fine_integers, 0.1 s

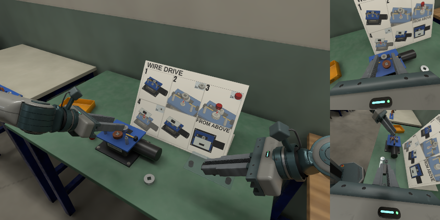R 482 -393 1027, 25 76 -60, 95 -32 -1, 13. L 635 -68 985, 70 -42 -58, -52 -86 0, 47. Base. Camera 142 -337 1445, 79 15 -60, 19 -98 2
48201,-39252,102688,-19692,-14042,-9803,1263,63539,-6783,98487,25030,-6973,12824,4655,0,0,0

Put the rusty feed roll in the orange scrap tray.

48217,-39277,102679,-19701,-14050,-9813,45,63642,-6886,97083,25037,-6965,12814,4655,-12,7,-1
